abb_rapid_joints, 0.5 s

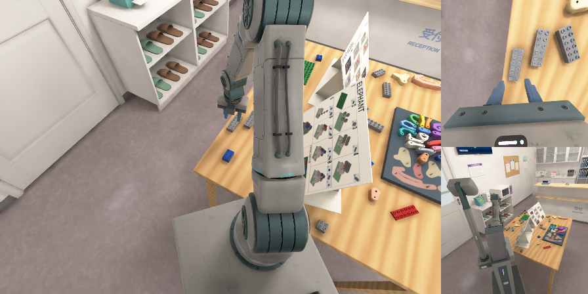R joints 14 40 7 113 -19 22 40, 539 -79 89, 9 -6 -99, -53 -85 0, 43. Torso joints 521. Base. Head -16 58. Camera -10 131 788, 51 -15 -85, -28 -96 0
MoveAbsJ [13.8,40.4,7.0,113.4,-18.9,21.9,40.3], vmax, fine, tool0;
g_MoveTo 43.2;
Set_torso [521.5];
Set_base [0.0,0.0,0.0];
Set_head [-16.0,58.0];

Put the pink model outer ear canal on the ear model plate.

MoveAbsJ [21.6,50.7,6.5,90.1,-17.2,31.7,35.9], vmax, fine, tool0;
Set_base [0.2,0.0,0.0];
